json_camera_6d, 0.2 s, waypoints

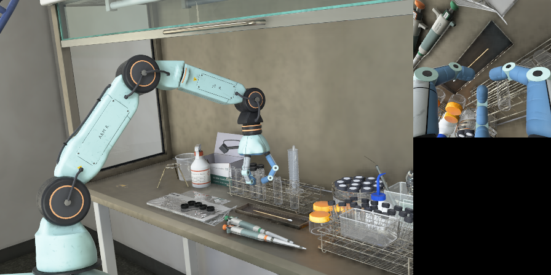R 151 139 1470, 10 99 6, 58 -11 81, 25, tips 0 -20 133, 18 10 133, -18 10 133. Camera 536, -9 -98 -20
{"arm": {"position": [0.151, 0.139, 1.470], "rotation": [-0.812, 0.040, 0.583, 0.576, -0.107, 0.810], "gripper": 0.025, "thumb": [0.000, -0.020, 0.133], "index": [0.018, 0.010, 0.133], "middle": [-0.018, 0.010, 0.133]}}

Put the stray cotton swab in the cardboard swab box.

{"arm": {"position": [0.152, 0.172, 1.473], "rotation": [-0.678, -0.080, 0.731, 0.734, -0.129, 0.667], "gripper": 0.025, "thumb": [0.000, -0.020, 0.133], "index": [0.017, 0.010, 0.133], "middle": [-0.018, 0.010, 0.132]}}
